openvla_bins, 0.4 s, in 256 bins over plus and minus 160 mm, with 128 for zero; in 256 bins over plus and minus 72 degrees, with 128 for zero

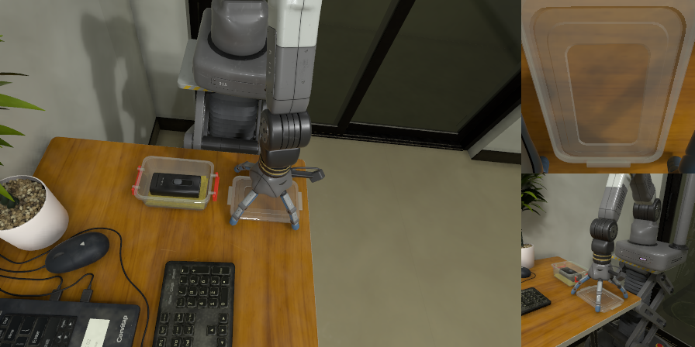R 9 53 660, -13 54 83, -72 53 -45, 126, tips 0 -90 112, 90 0 112, 0 90 112, -90 0 112. Camera 582, 12 -54 -83

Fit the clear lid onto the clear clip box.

128 130 131 128 128 128 255 128 128 128 128 128 128 128 128 128 128 128 128
